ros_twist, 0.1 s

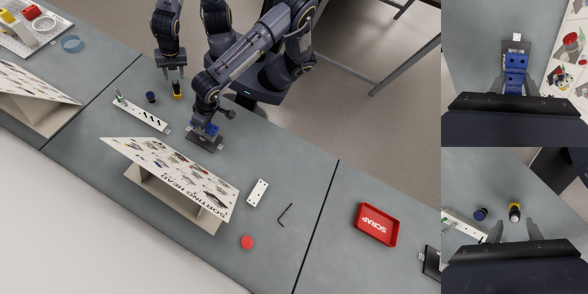R 397 -207 985, 1 0 -100, -66 75 0, 50. L 514 17 966, 0 1 -100, 100 0 0, 40. Base. Camera 838 204 1648, -37 -13 -92, -50 86 9

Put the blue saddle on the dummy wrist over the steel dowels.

right_twist: {linear: {x: 0.000, y: 0.000, z: 0.000}, angular: {x: 0.00, y: 0.00, z: 0.00}}
right_gripper: {position: 0.050}
left_twist: {linear: {x: 0.002, y: 0.004, z: -0.017}, angular: {x: -0.04, y: 0.02, z: -0.04}}
left_gripper: {position: 0.001}
cmd_vel: {linear: {x: 0.000, y: 0.000}, angular: {z: 0.00}}
